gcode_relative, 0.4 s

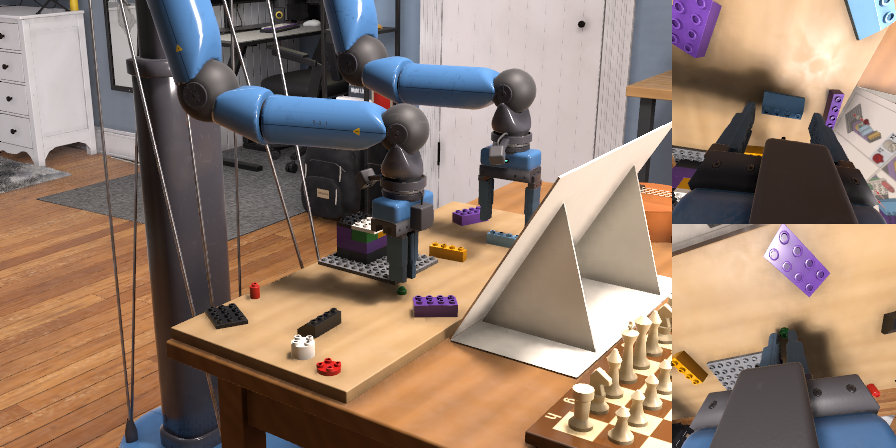R 457 -85 55, 0 0 -100, -5 -100 0, 12. L 478 214 70, 0 0 -100, 100 4 0, 75. Base. Camera 1198 -1174 561, -59 74 -31, 78 62 -1

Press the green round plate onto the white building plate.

T1 G91 G1 X-0.2 Y0.1 Z-16.6 A-0.2 B0.1 C0.3 S12.5
